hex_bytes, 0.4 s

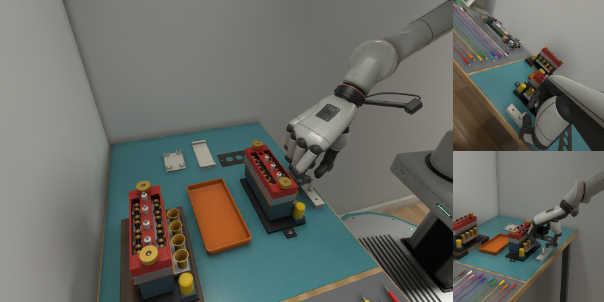R 205 413 451, -5 100 -3, -83 -6 -55, 8, tips 25 46 155, 25 88 157, 9 62 105, -14 57 94, -30 55 85. Base. Camera 462, 1 59 81, 100 -1 0

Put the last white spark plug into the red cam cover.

7FF7F38A48018017F2F20800800800800800800800800800800800800800800800800800800
